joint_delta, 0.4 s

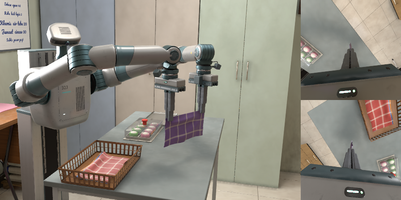R joints 115 7 -105 65 -62 89 -22, 686 4 205, 1 2 -100, -97 22 0, 2. L joints 112 25 -102 64 -70 96 -64, 732 206 206, 0 -2 -100, 98 -22 0, 2. Torso joints 557. Base. Camera 1381 -1154 569, -55 81 -21, 82 57 2

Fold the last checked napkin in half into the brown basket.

R504571507576489501447501 L511495505586514481642501 B500500500
